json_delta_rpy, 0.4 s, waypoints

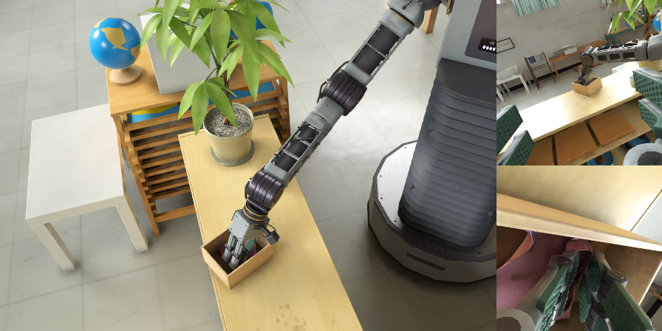R 803 -454 31, 49 -19 -85, 80 -30 53, 13. L 441 94 307, 52 -85 -12, -85 -52 0, 112. Camera 1299 -29 1136, -54 -38 -75, -50 86 -7

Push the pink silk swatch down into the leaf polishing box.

{"right": {"position": {"x": 12.3, "y": -4.7, "z": 9.9}}, "left": {"position": {"x": -0.1, "y": 0.0, "z": 0.0}, "rotation": {"roll": 0.0, "pitch": -0.1, "yaw": 0.0}}}
